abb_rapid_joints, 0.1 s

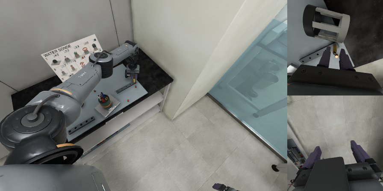R joints 4 1 7 96 1 -100 -8, 455 -301 837, 0 0 -100, 0 -100 0, 94. L joints 63 48 -80 25 -70 1 -61, 497 615 859, 0 0 -100, 79 -61 0, 30. Torso joints 506. Base. Head 55 59. Camera 199 55 1624, 29 42 -86, 82 -58 0
T_ROB_R: MoveAbsJ [4.3,0.7,7.2,95.6,0.7,-100.0,-8.0], vmax, fine, tool0;
T_ROB_R: g_MoveTo 94.0;
T_ROB_L: MoveAbsJ [63.5,47.6,-79.6,25.2,-70.0,0.9,-61.4], vmax, fine, tool0;
T_ROB_L: g_MoveTo 29.5;
Set_torso [506.4];
Set_base [0.0,0.0,0.0];
Set_head [54.7,59.4];

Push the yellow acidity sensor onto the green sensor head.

T_ROB_L: MoveAbsJ [63.2,43.8,-82.0,18.4,-68.3,3.9,-63.6], vmax, fine, tool0;
Set_base [0.1,0.0,0.0];
